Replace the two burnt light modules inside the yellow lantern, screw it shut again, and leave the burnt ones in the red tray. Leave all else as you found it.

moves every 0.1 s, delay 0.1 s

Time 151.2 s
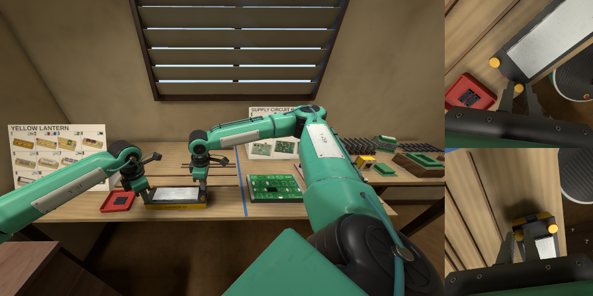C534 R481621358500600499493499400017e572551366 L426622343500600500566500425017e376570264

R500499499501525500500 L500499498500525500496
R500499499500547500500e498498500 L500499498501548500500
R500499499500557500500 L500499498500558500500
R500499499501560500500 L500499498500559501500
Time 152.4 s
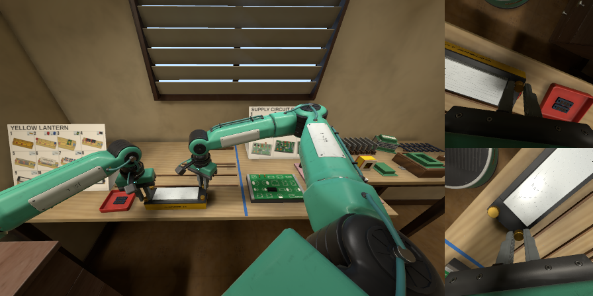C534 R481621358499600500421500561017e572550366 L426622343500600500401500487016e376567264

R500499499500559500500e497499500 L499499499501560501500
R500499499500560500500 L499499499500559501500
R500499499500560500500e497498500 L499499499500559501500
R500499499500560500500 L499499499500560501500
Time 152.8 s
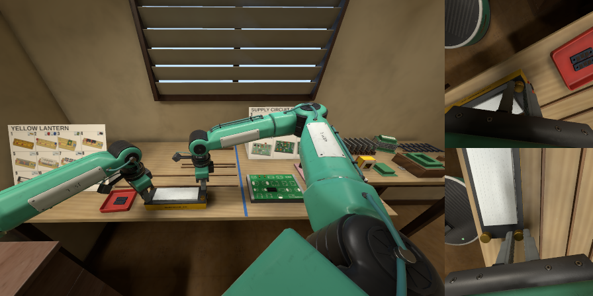C534 R481621359499600500499500600017e572549366 L426622343500600500428500570016e376566264

R500499499500559500500 L499499499500559500500
R500499499500559500500e498497500 L499499499500559500500
R500499499500560500500 L498499499501560501500
R500499499500556500510 L498499499501556501510
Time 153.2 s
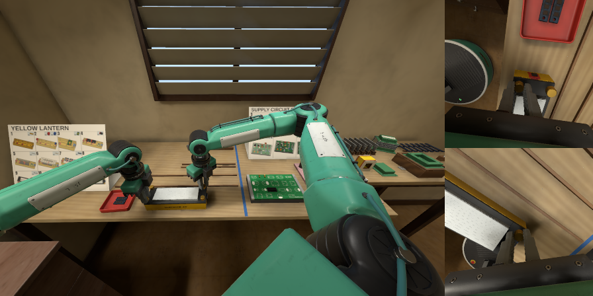C534 R481621359499600500577501563017e572549366 L426622343500600499510501600016e376565264

R500499499500535500508 L499499499500535501508
L499499499500512500500
L500499499
R500499498500496500500 L500499499501496500500
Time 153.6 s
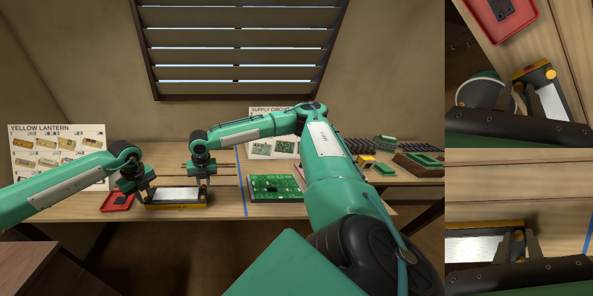C534 R481621359500600500599501515025e572549366 L426622342500600500559500581024e376565264

R500499498500475500500e497497500 L500499499500475500500
R500499498500453500500 L500499499500452500500
R499499499500442500500 L500499499500442500500
R500499499500441500500e498502501 L500499498500441500500
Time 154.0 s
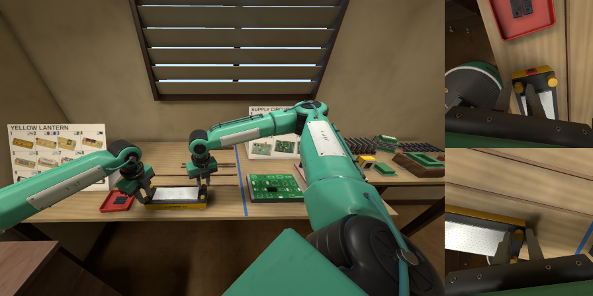C534 R481621358499600499587501549025e572548366 L426622343500600500526500597024e376565264

R500499499501440500500 L500499498500440500500
R500499499501440500500 L500499499500440500500
R500499499500441499500e498502501 L500499499501441499500
R500499499500441499500 L500499499501441499500
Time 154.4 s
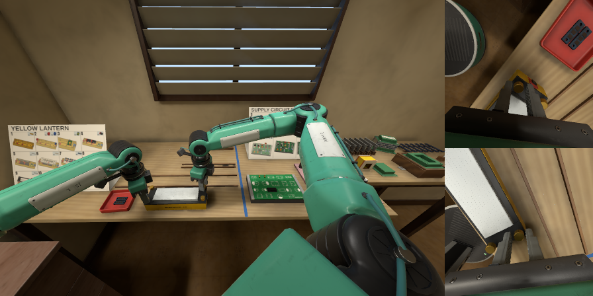C534 R481622358499600500516500599025e572550366 L426622343500600499441500581024e376566264

R499498498500440500500e497499500 L499499498500440500500
R500499499500440500500 L500499498499440500500
R500498499500440500500 L500499499500440500500
R500499499500441500500e499501501 L500499499500441500500
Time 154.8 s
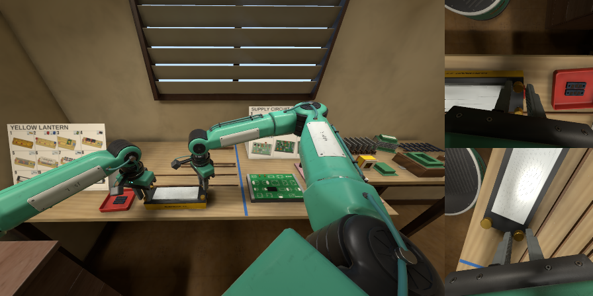C534 R481620358500600500433500574025e572549366 L426621342500600500400500504024e376567264

R500499499500441500500 L500499499500441499500
R500499499500441500500 L500499499501440500500
R500499499500441500500e498500500 L500500499500441500500
R500499499500441500500 L500499499500441500500
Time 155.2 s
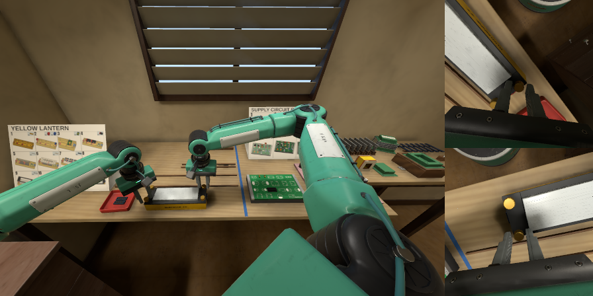C534 R481621359500600500400500494025e572551366 L426622343500600500434500425024e376568264

R500499498500440500500 L499499498500440500500
R500499498500440500500e499502501 L500498498500440499500e501501501
R500499499500441500500 L500499499500441499500
R499499499500445500500e499501501 L500499499500445500500
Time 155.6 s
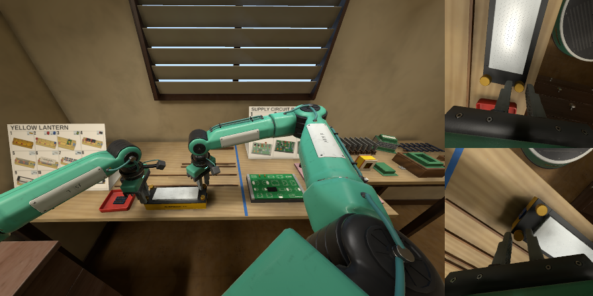C534 R481621358500600500443500418025e572551366 L426622342500600500518500402024e376569264

R500499499500466500500 L500500499500466500500
R500499499500488500500 L500499499500488500500
R500499498500498500500 L500499498500498500500
hold
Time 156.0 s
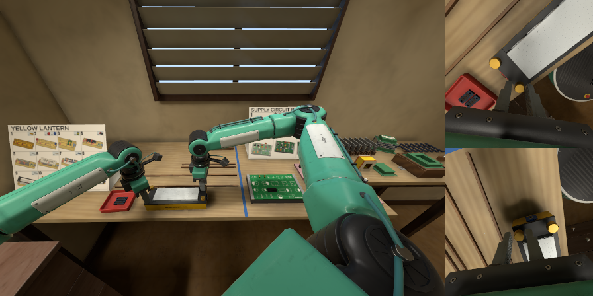C534 R481621359500600500492500400025e572551366 L426622343500600500565500424024e376570264

hold
R500499499500500500489 L499499499500500500490
hold
L500499499
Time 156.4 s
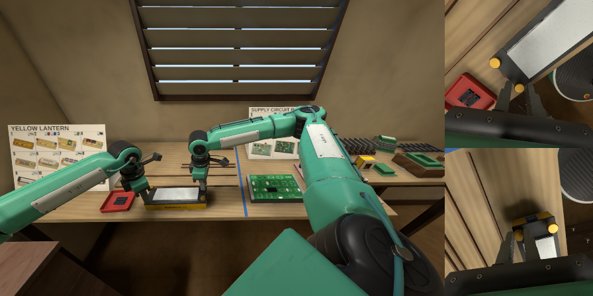C534 R481621358500600500492500400017e572551366 L426622342500600500565500424017e376570264

L500499499500500500496
R500499499500504500496 L500499499500504500500
R500499499500525500500 L500499499501525500500
R500499499501548500500e497497500 L500499499501547500500
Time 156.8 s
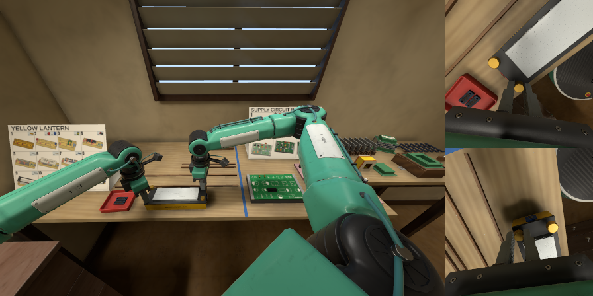C534 R481621358500600500485500401017e572551367 L426622343500600500560500420017e376570264

R500499499501558500500 L500499499500558500500
R500499499500559500500 L500499499500559500500
R500499499500559500500e499500501 L500499498500560500500
R500499499501559500500 L500499498501560501500
